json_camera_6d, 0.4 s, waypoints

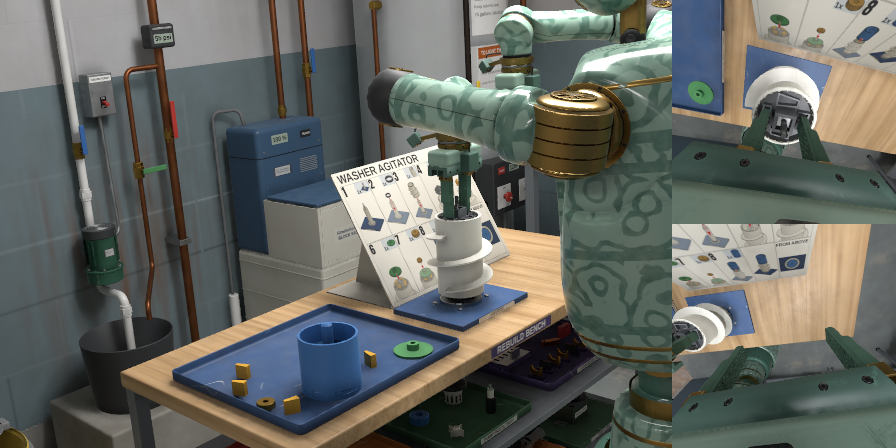R 386 -200 1800, 8 96 25, 62 -25 75, 110. L 235 -30 1653, 7 96 26, 70 -23 67, 40. Base. Camera 613, -8 -96 -25
{"right": {"position": [0.386, -0.200, 1.800], "rotation": [-0.782, -0.097, 0.616, 0.619, -0.247, 0.746], "gripper": 0.110}, "left": {"position": [0.235, -0.030, 1.653], "rotation": [-0.707, -0.133, 0.695, 0.704, -0.232, 0.671], "gripper": 0.040}, "base": [0.000, 0.000, 0.000]}

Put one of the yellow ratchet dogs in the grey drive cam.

{"right": {"position": [0.386, -0.200, 1.800], "rotation": [-0.782, -0.097, 0.616, 0.618, -0.247, 0.746], "gripper": 0.110}, "left": {"position": [0.221, -0.082, 1.627], "rotation": [-0.713, -0.128, 0.689, 0.697, -0.236, 0.677], "gripper": 0.040}, "base": [0.000, -0.001, -0.001]}
